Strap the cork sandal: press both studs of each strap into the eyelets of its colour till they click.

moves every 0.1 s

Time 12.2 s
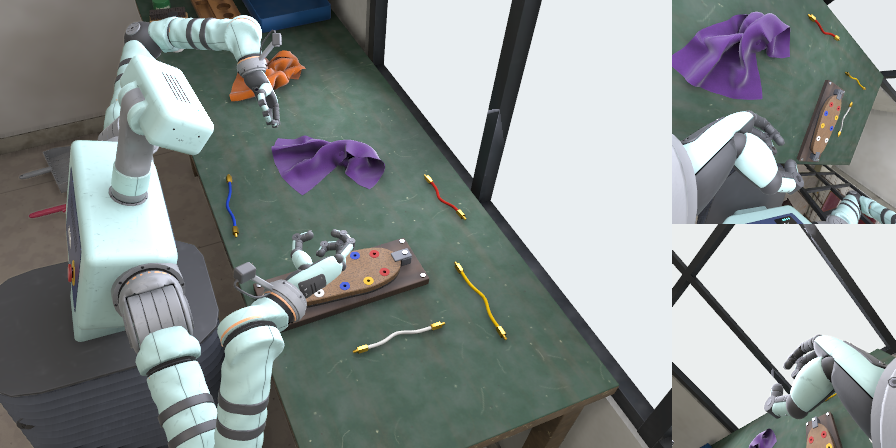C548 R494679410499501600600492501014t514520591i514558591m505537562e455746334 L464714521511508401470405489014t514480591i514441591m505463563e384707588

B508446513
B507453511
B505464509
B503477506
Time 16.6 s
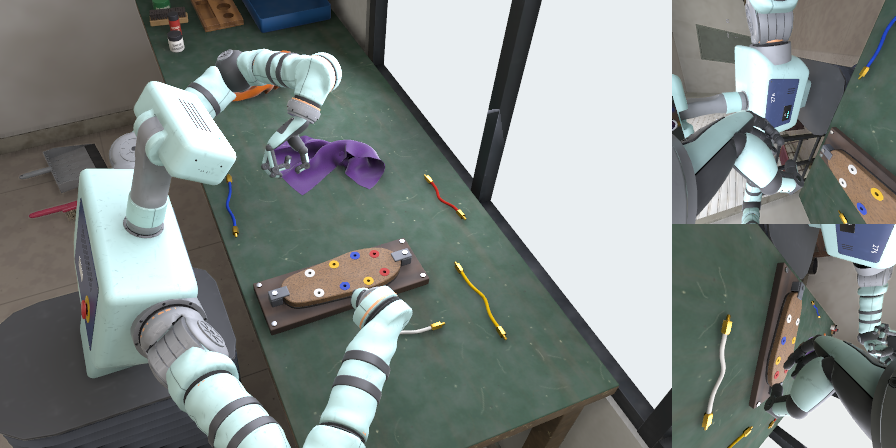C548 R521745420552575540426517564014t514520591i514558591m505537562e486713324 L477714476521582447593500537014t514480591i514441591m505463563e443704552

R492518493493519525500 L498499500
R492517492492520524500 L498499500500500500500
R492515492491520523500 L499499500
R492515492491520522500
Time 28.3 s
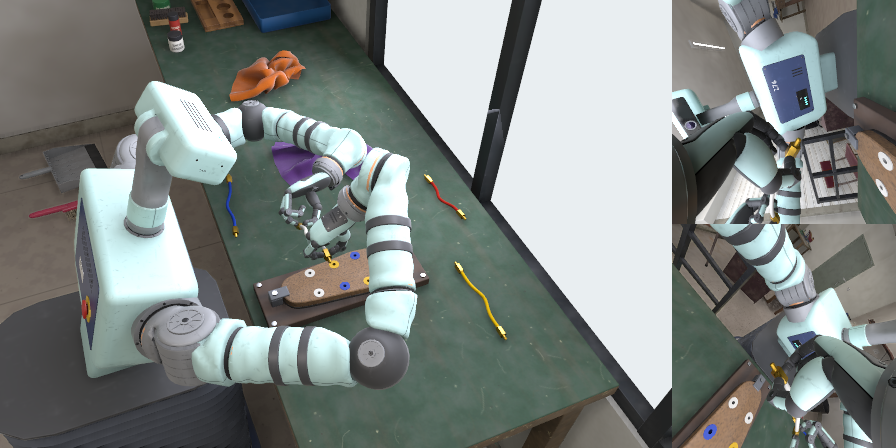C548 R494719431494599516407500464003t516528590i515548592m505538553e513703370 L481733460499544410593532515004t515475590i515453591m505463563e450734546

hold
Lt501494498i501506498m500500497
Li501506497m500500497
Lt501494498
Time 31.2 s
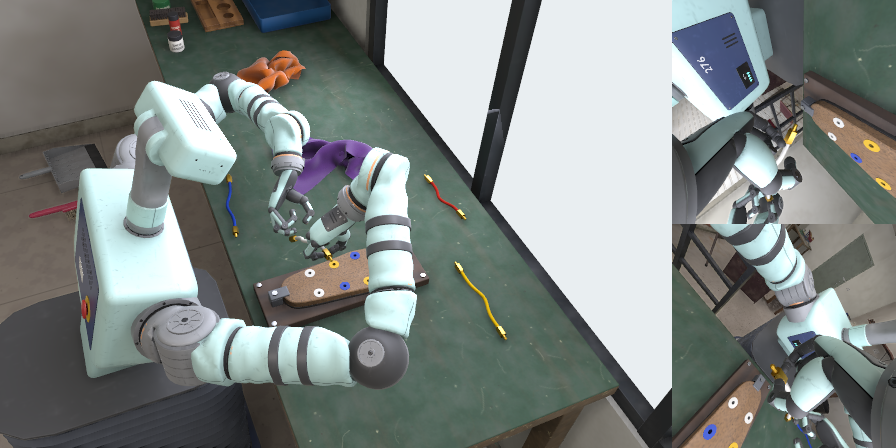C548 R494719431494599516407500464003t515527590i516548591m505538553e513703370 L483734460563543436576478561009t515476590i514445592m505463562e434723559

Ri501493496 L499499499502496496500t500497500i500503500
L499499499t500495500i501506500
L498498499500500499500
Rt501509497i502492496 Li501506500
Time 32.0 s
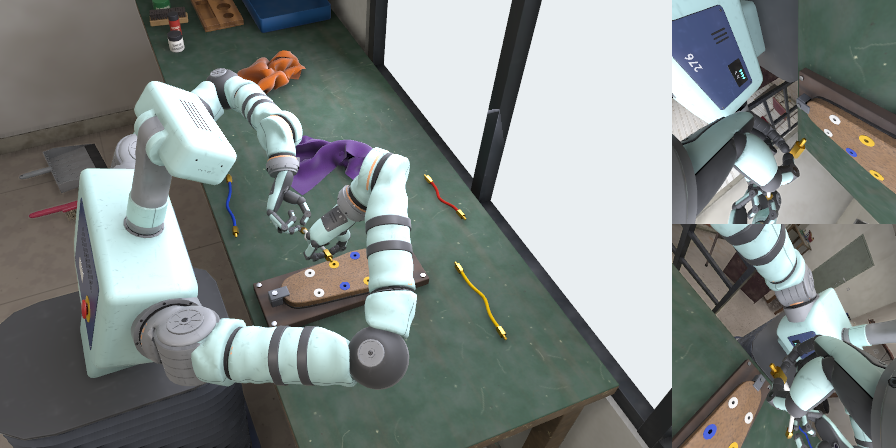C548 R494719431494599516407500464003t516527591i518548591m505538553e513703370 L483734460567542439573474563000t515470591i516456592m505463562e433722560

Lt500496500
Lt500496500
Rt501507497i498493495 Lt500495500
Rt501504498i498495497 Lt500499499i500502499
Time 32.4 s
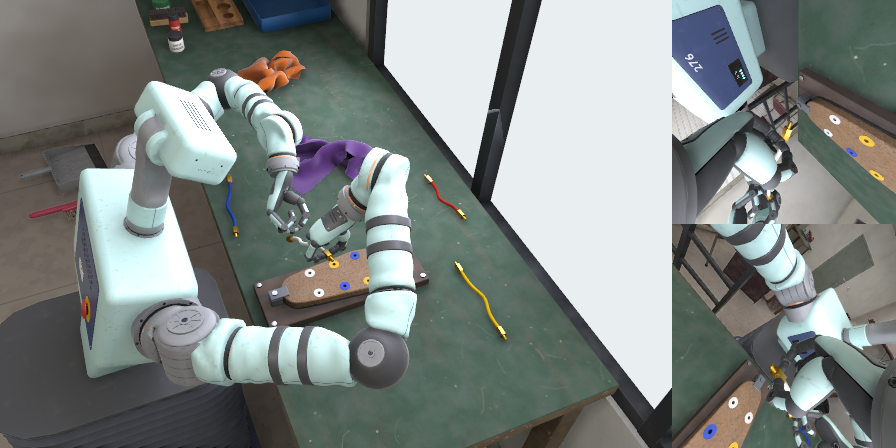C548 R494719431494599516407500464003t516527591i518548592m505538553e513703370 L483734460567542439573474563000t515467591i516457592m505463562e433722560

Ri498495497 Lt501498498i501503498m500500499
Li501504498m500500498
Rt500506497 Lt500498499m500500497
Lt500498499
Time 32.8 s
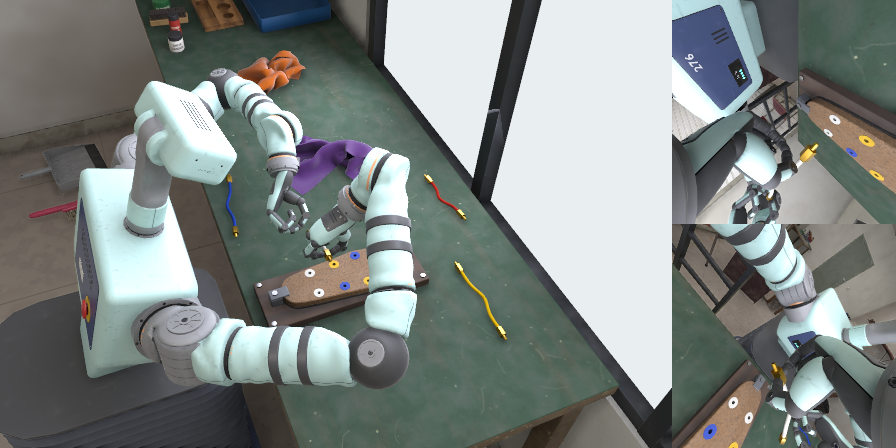C548 R494719431494599516407500464004t516526591i515548591m505538553e513703370 L483734460567542439573474563000t515467590i516458591m505463560e433722560

Lm500500498
L500499499m500500498
Rt500507497
Lt500498499i500502499
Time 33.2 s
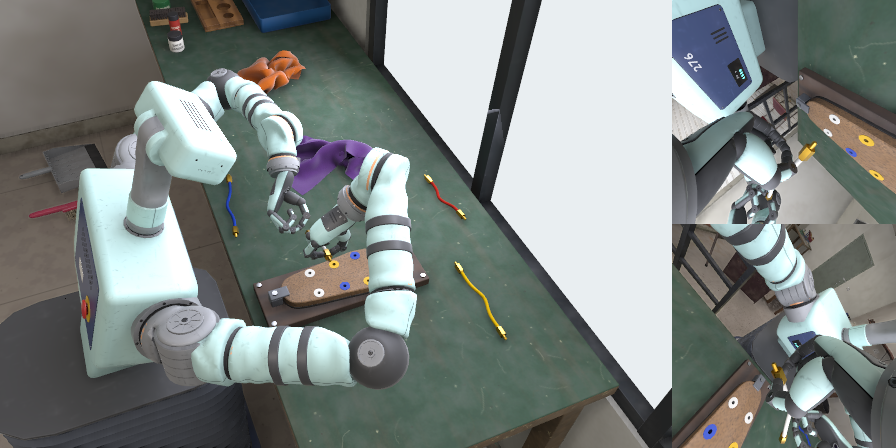C548 R494719431494599516407500464004t516526591i515548591m505538553e513703370 L483734460567542439573474563000t515467590i516458591m505463558e434722560

hold
Ri501494497
Rt500508497
Lt500499499i500501499
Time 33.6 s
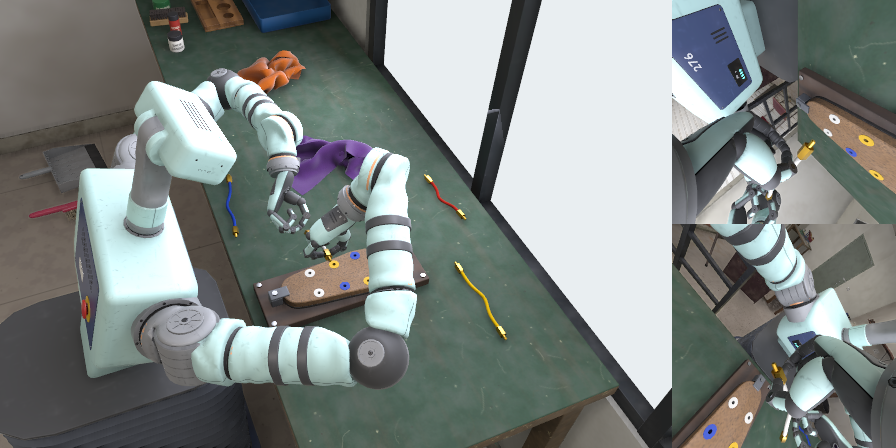C548 R494719431494599516407500464004t516526591i515548591m505538553e513703370 L483734460567542439573474563000t515467590i516458591m505463557e434722560

Rt500508496i501493496 Lt500500499i500500499
Lt500505500i500494500m500500502
Rt500508496 Lt500511501i499486500m500500504
Rt500509496 Lt500513501i498484500m500500504
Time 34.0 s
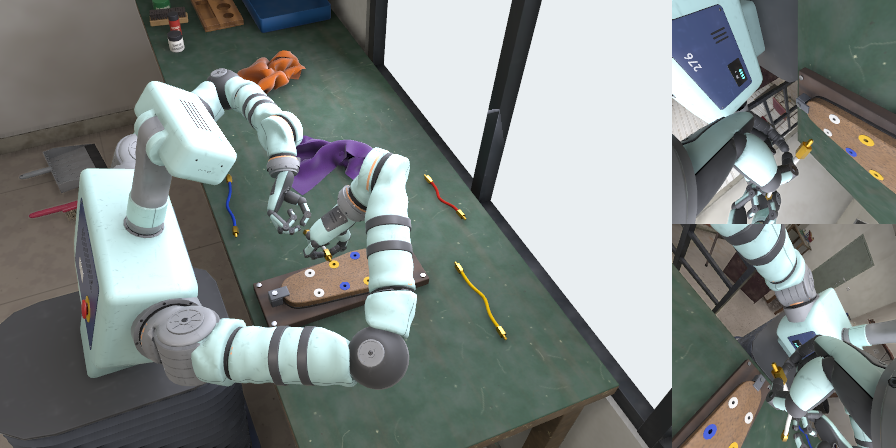C548 R494719431494599516407500464003t516527591i515548591m505538553e513703370 L483734460567542439573474563001t514471590i516452591m505464559e434722560

Li498489500m500500503
Lt500504499
Ri502492495
hold
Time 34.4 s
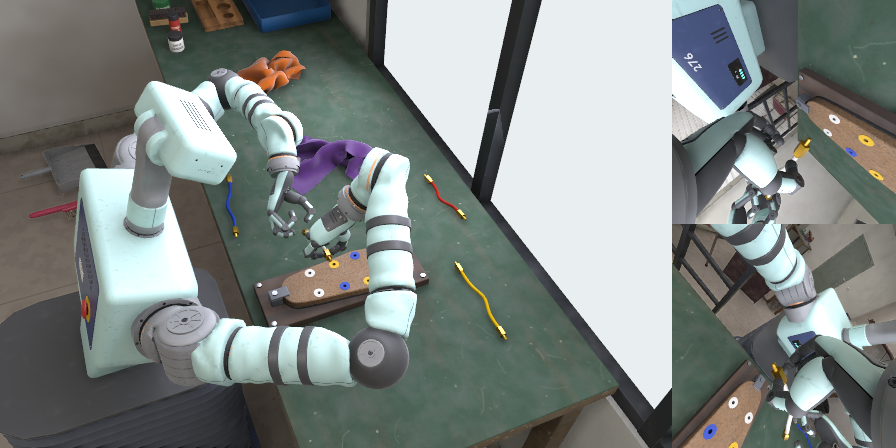C548 R494719431494599516407500464003t516527591i515548591m505538553e513703370 L483734460567542439573474563015t514480590i514441591m505464562e434722560

Rt501510495 L498498500
Ri501491495 L496497502
L492494505
L486490510
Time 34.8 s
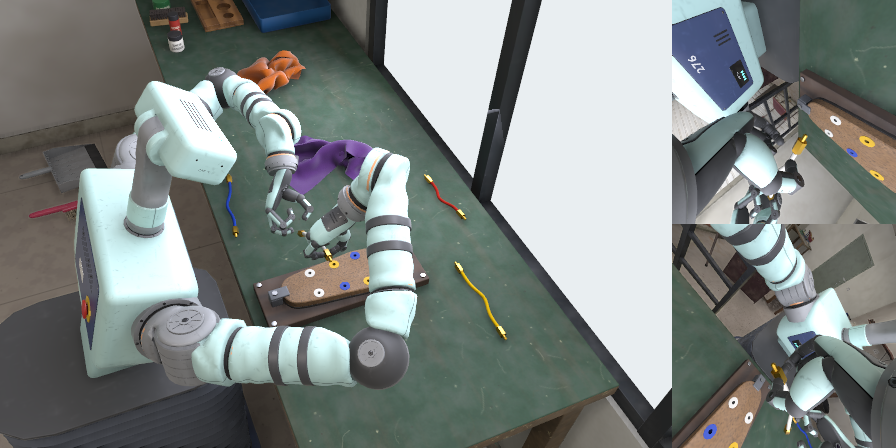C548 R494719431494599516407500464003t516527591i516548591m505538553e513703370 L482734461567542439573474563015t514480590i514441591m505464562e432721561

Rt500511495 L481487515
Rt500511494 L477485518
Ri502491494 L477484518
Ri502490494 L480485517
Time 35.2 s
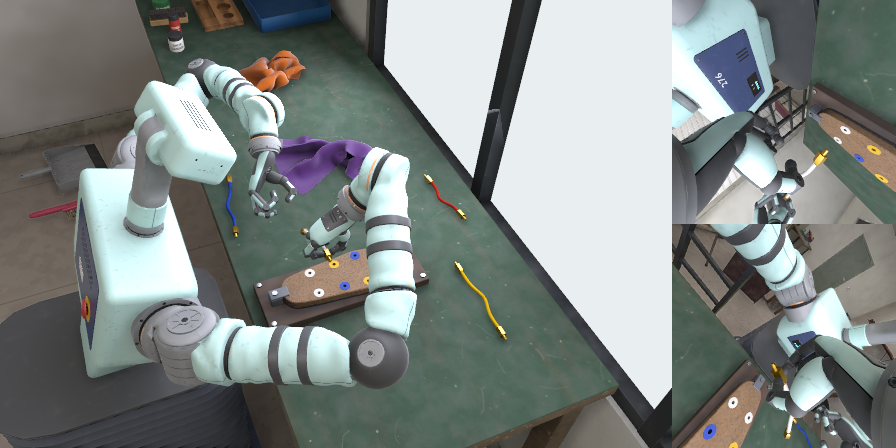C548 R494719431494599516407500464003t516527591i515548591m505538553e513704370 L473727469568542439573473563015t514480590i514441591m505464562e420718566

L484487513
L490491508
L495496503
L497498500
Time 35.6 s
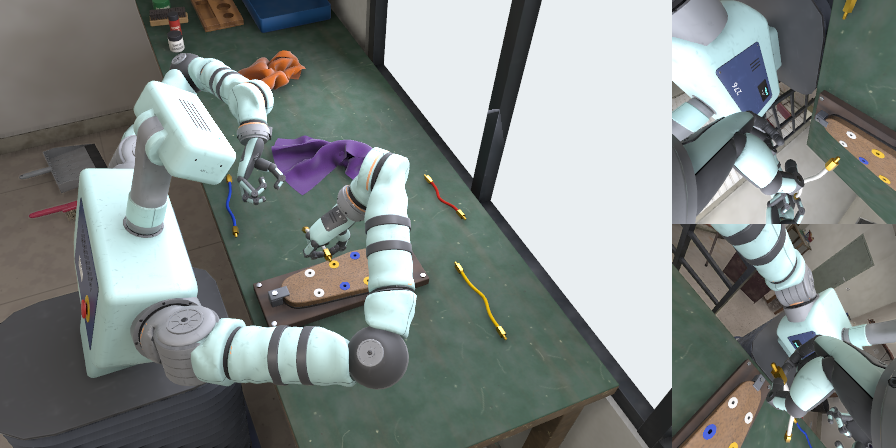C548 R494719431494599516407500464003t516527591i515548591m505538553e513704370 L468724473567542439573474563015t514480590i514441591m505464562e413716567

hold
hold
hold
hold
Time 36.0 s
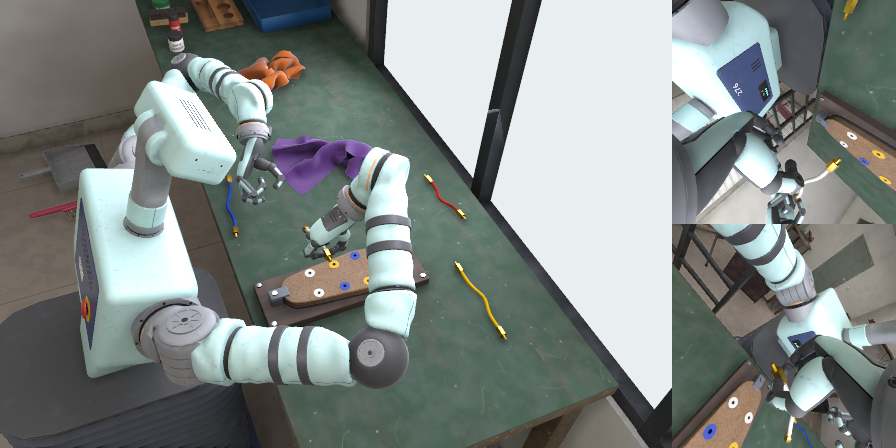C548 R494719431494599516407500464003t516527591i515548591m505538553e513703370 L468724473567542439573474563015t514480590i514441591m505464562e412716567

hold
hold
hold
hold
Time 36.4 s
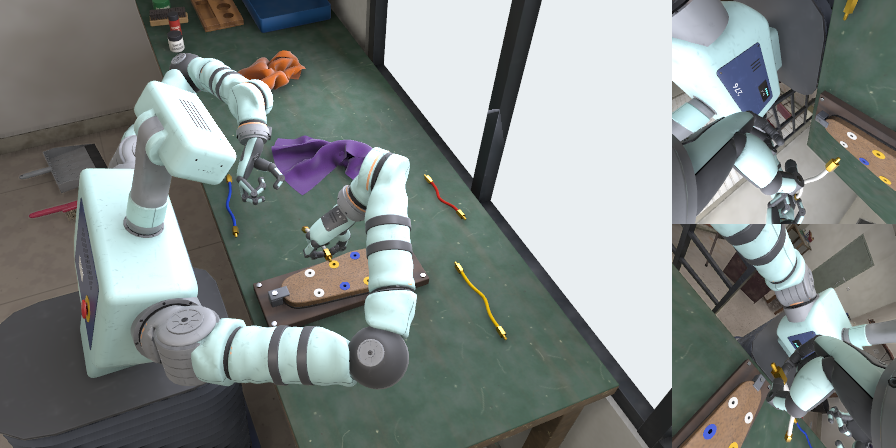C548 R494719431494599516407500464003t516527591i515548591m505538553e513703370 L468724473567542439573474563015t514480590i514441591m505464562e412716567

hold
hold
hold
hold
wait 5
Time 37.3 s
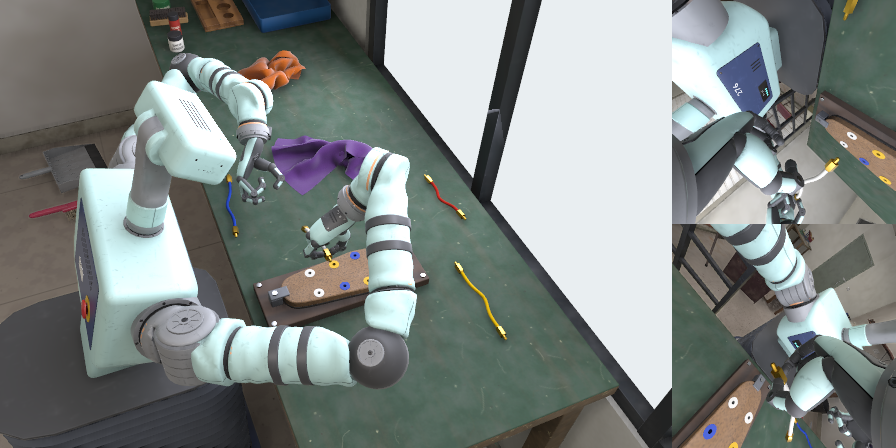C548 R494719431494599516407500464003t516527591i515548591m505538553e513703370 L468724473567542439573474563015t514480590i514441591m505464562e412716567

hold
hold
hold
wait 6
L502501498500501500500t499505500i499495500
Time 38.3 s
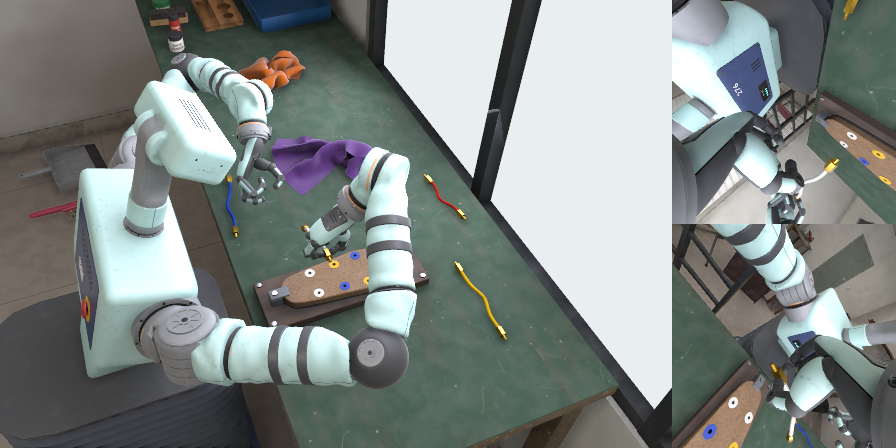C548 R494719431494599516407500464003t516527591i515548591m505538553e513703370 L468724473567542439573474563015t514480590i514441591m505464562e412716567

Rt500512494 L507504496500502500500
L517510491499505500500
L525516486498507499500
L527518483499507499500
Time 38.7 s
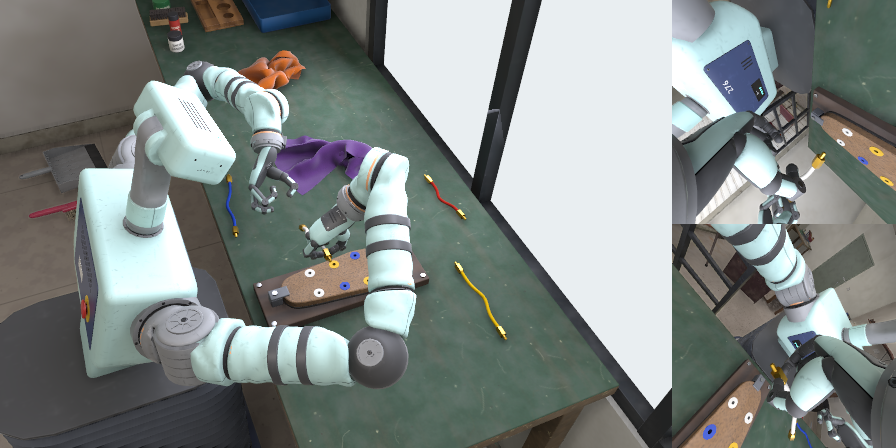C548 R494719432494599516407500464003t516527591i515548591m505538553e513703370 L475729470563540433578475558022t513485590i513436591m505464562e422722565

L525517482499506499500
L518512483
L512508486500501499500t500498500i500503500
L508504490t501496500i501505500
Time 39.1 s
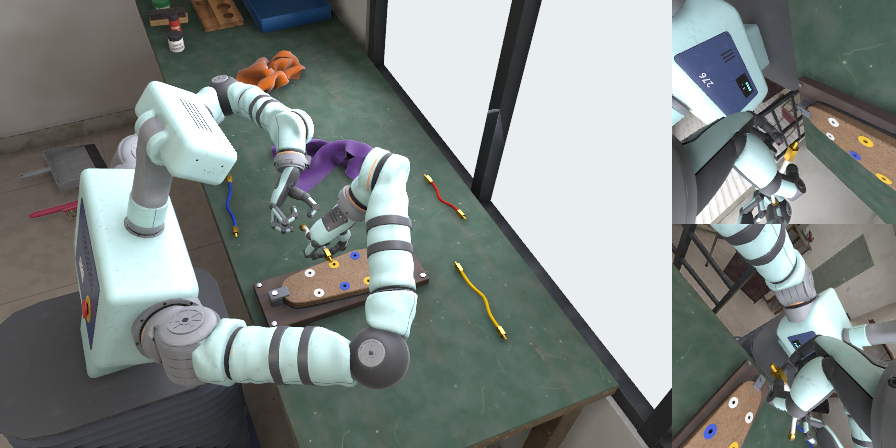C548 R495719431494599516407500464003t515527591i515548591m505538553e513703370 L483735463559539429581475553022t513485590i513436591m505464562e434727559

L505502493
L503501495t501497500i501505500
Lt500498500i500505500
L499499499t500498500
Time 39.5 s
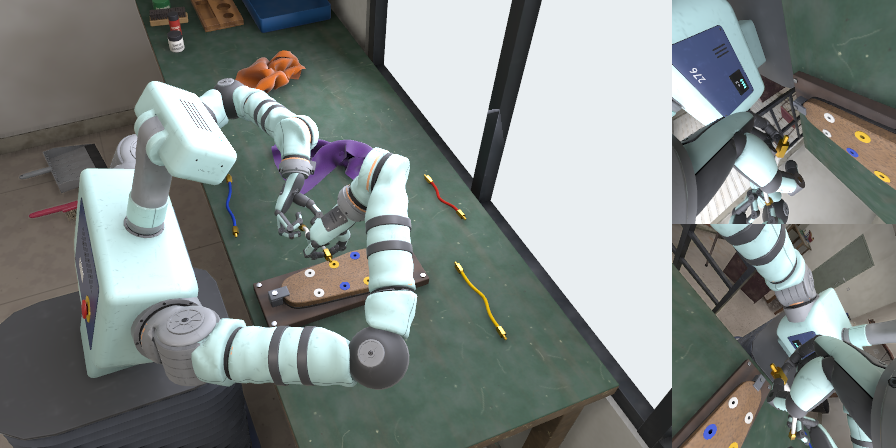C548 R494719431494599516407500464003t515527591i515548591m505538553e513703370 L486736460559539429581474553014t514480590i514443591m505464562e436727558

Lt500497500i500505500
Lt500497500i500505500
Lt500497500
Lt500497500i500505500
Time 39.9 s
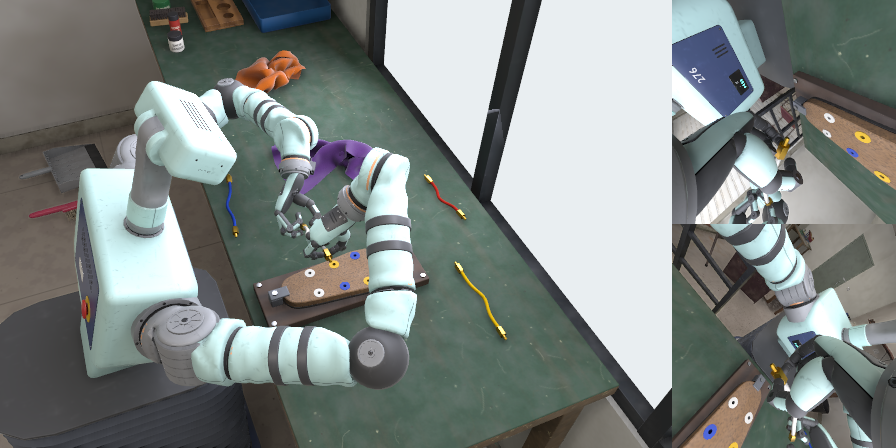C548 R494719431494599516407500464003t515527591i515548591m505538553e513703370 L486736460559539429581474553008t514477590i515448592m505464562e436727558

Lt500497500i500505500
Lt500496500i500505500
Li500505500
Lt500500499i500501499
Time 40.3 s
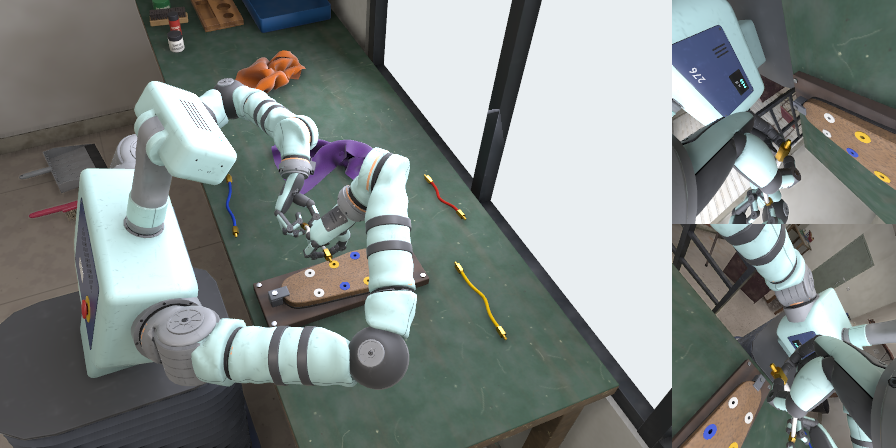C548 R494719431494599516407500464003t515527591i515548592m505538553e513703370 L486736460559539429581474553003t514474591i515452592m505464562e436727558

Lt501498498i501503497m500500499
Lt501495498i501505496m500500497
hold
Lt500494499i501506498m500500497
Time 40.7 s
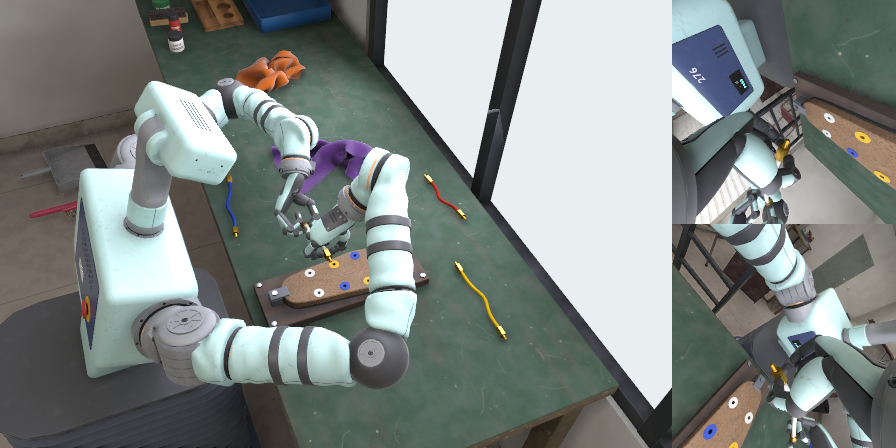C548 R494719431494599516407500464003t515527591i515548592m505538553e513703370 L486736460559539429581474553002t515474590i516453591m505464560e436727558

Lt500496499i500504499m500500497
Lt500498500i500502500
Lm500500497
Li501503498
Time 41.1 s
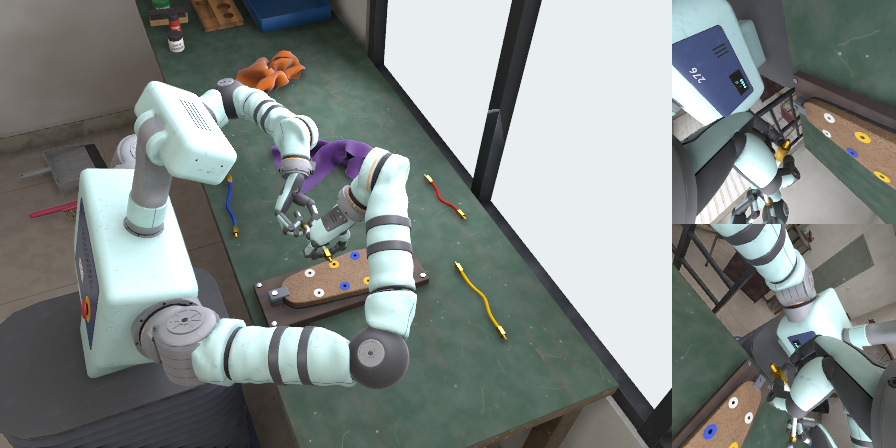C548 R494719431494599516407500464003t515527591i515548592m505538553e513703370 L486736460559539429581474553003t514473590i515453592m506463557e436727558

Lm500499499
hold
hold
hold
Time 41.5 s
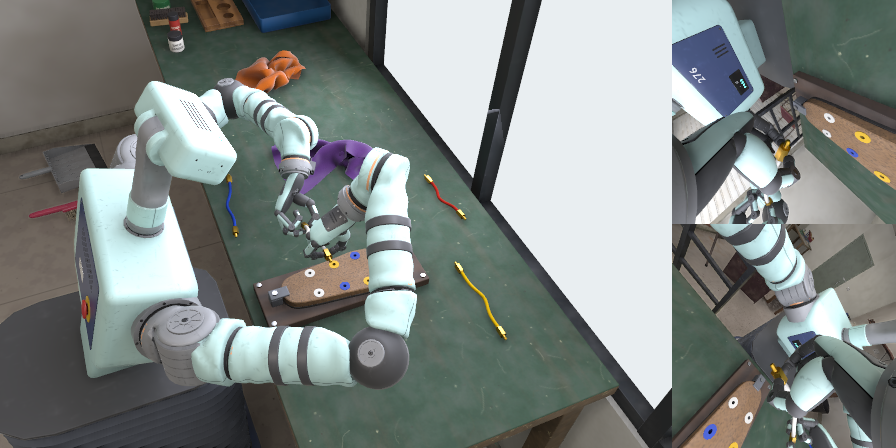C548 R494719431494599516407500464003t515527591i515548592m505538553e513703370 L486736460559539429581474553003t514474591i516453592m505463556e436727558

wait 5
Lt501498499i500502499
Lt500499500i500501500
Lt500501500i500499500
Lt500502500i500499500
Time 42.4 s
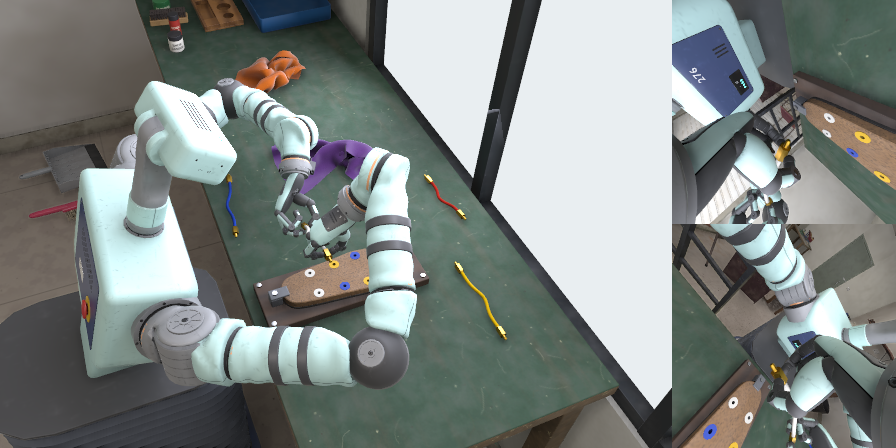C548 R494719431494599516407500464003t515527591i515548592m505538553e513703370 L486736460559539429581474553004t514474591i516453592m506463556e436727558

Lt500502500i500498500
Lt500503500i500497500
Lt500504500i500496500
Lt500501500i499495500m500501503
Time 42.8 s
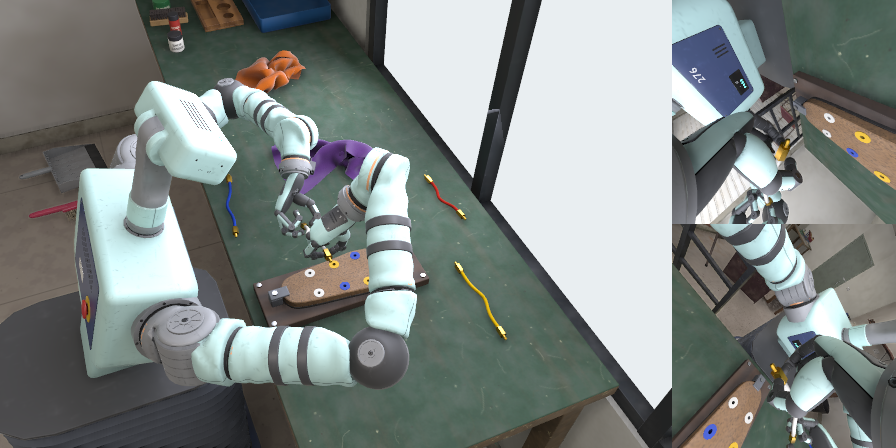C548 R494719431494599516407500464003t515527591i515548592m505538553e513703370 L486736460559539429581474553008t514477591i516450592m506463556e436727558

Lt500498500m500501504
Lm500500505
Lm500500504
L499498500500501501500
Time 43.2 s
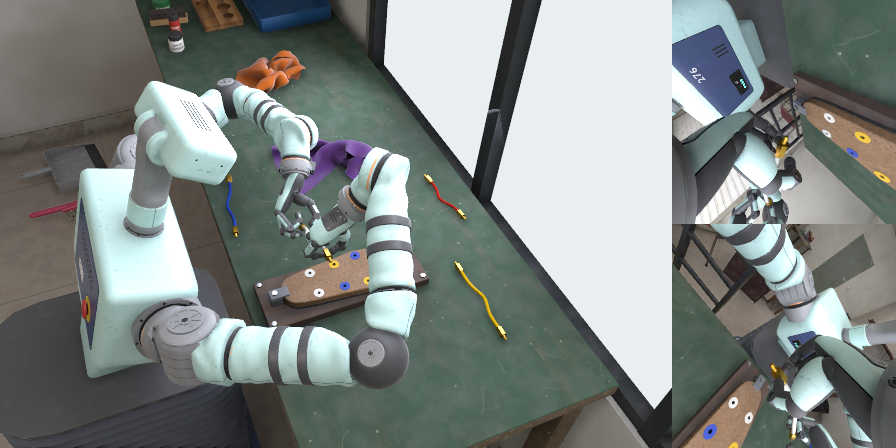C548 R494719431494599516407500464003t515527591i515548592m505538553e513703370 L486736460559539429581474553009t514476591i515446592m506463561e436727558

L499498500500503503500i500500499
L499498500499506506500
L500498500498509510500
L500497500497511512500
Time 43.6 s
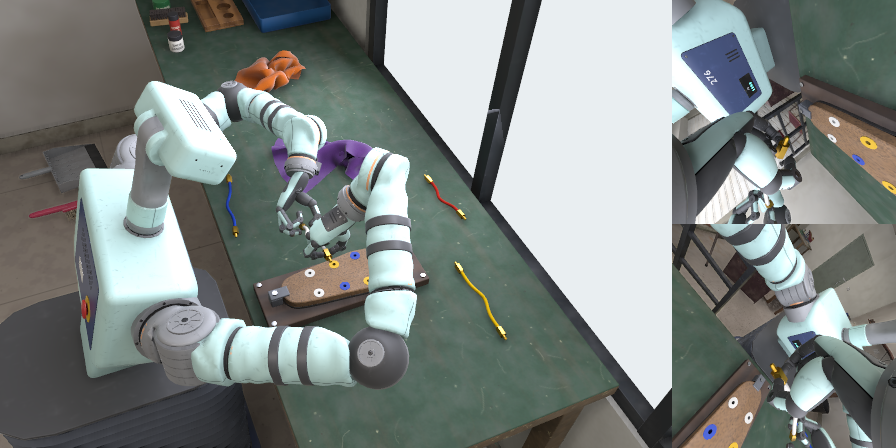C548 R494719431494599516407500464003t515527591i515548592m505538553e513703370 L485736460549543424587483546008t514476591i515446591m505464562e439728556

L500497500496513513500
L500498500496513514500
L499498500497513515500
L499497500497514514500
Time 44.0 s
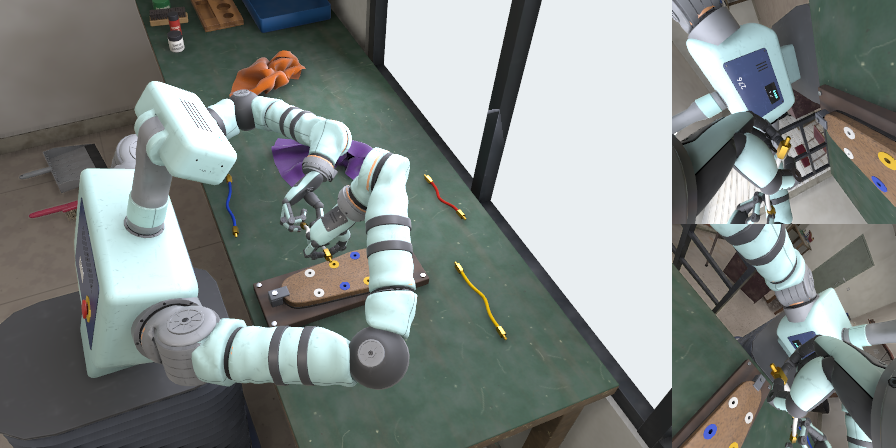C548 R494719431494599516407500464003t515527591i515548592m505538553e513703370 L485736460526546415595502531008t514476591i515446591m505463562e446731550

L500498500496513514500
L500498500497511512500
L499498500498510510500
Rt500512493i502490495 L499498500498507506500
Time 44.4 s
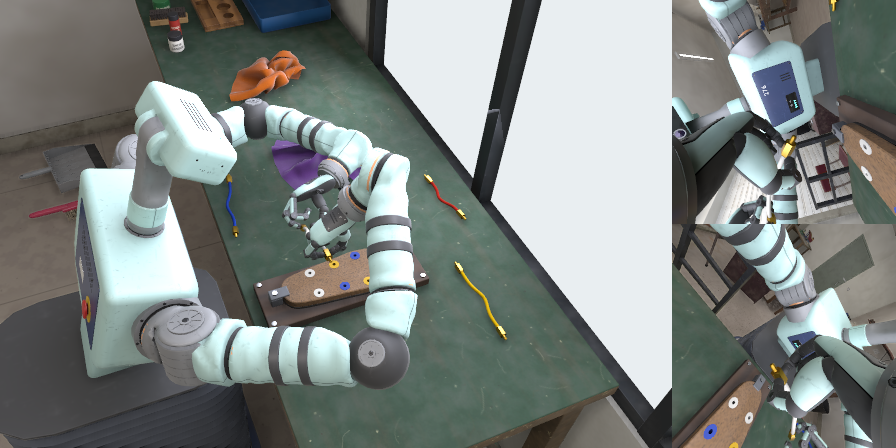C548 R495719431494599516407500464003t515527591i515548592m505538553e513703370 L484735461498544410597524510008t514476591i515446591m505463562e452732544

L499499499499503503500t500497500i500503500
Lt500495500i500505500
L498498500
Li500505500
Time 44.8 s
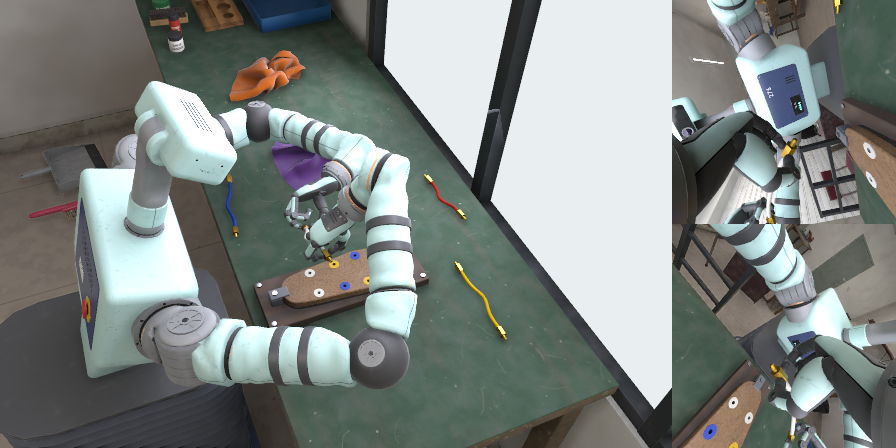C548 R494719431494599516407500464002t514528589i517549593m505538553e513703370 L484735460494543410596527507003t514472591i515449592m506464562e453732543

Lt500502500i500501500
Lt500500498i500502498
Rt501510495i500489492 Lt501497497i501504497m500500497
Lt501495497i501505497
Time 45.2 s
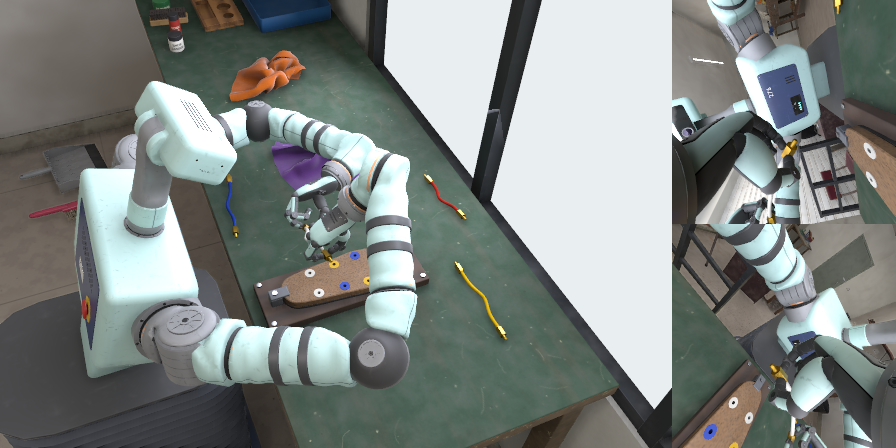C548 R494719431494599516407500464002t514529589i519548593m505538553e513703370 L484735460495543410596527507003t514473590i515451591m506463561e453732543

Lt501494498i501506498
Lm500500497
R498499500500499500500 L499499500
Rt503510495 Lm500500497
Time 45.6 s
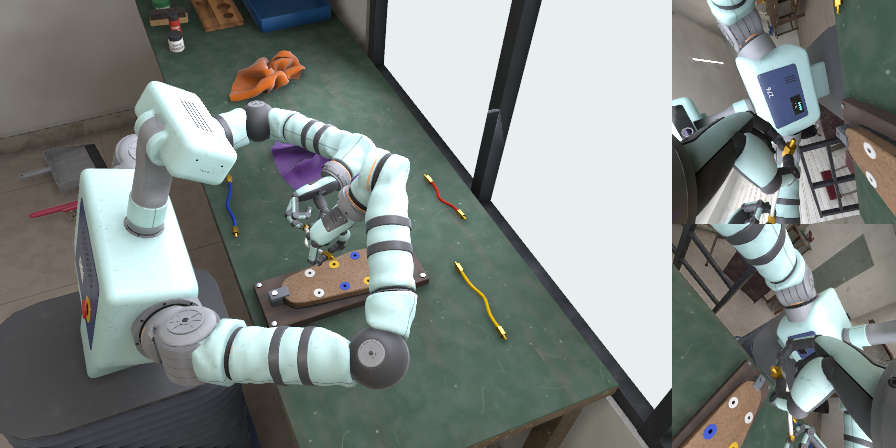C548 R494719431494599516407500463001t514528589i523547592m505538553e513704370 L484735460495544410596527507002t514472590i515451592m506463557e453732543

Lm500500497
hold
hold
Rt504510495i495490492 Lm500499498
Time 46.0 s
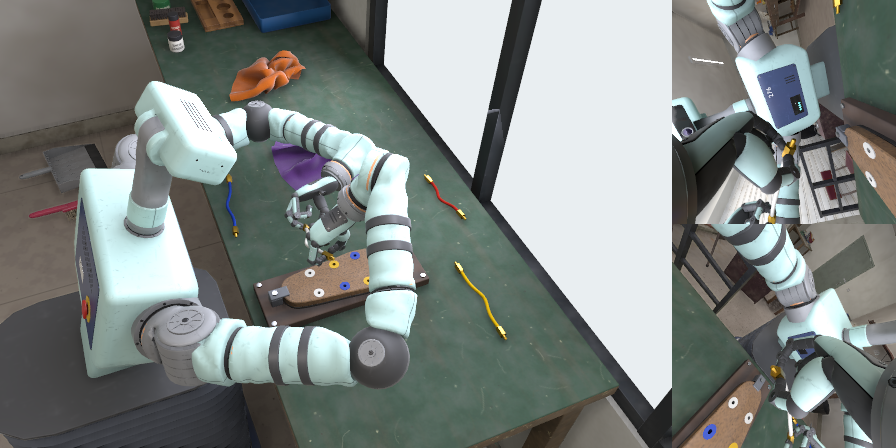C548 R494719431494599516407500463001t514528589i523547592m505538553e513703370 L484735460495544410596527507002t514472590i515451592m506463555e453732543

hold
hold
Rt503511495i501490494
hold
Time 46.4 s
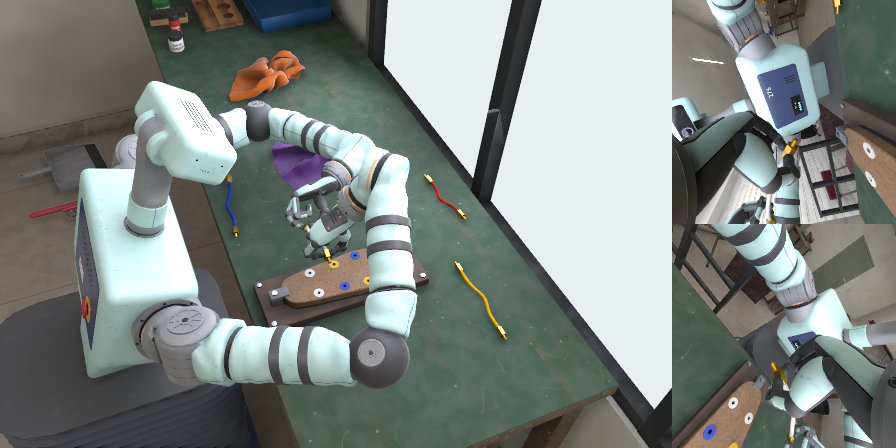C548 R494719431494599516407500463003t517527590i516548591m505538553e513703370 L484735460495543410596527507003t515472590i515451592m506462553e453732543

hold
hold
hold
R499499499502500500500 L498498500
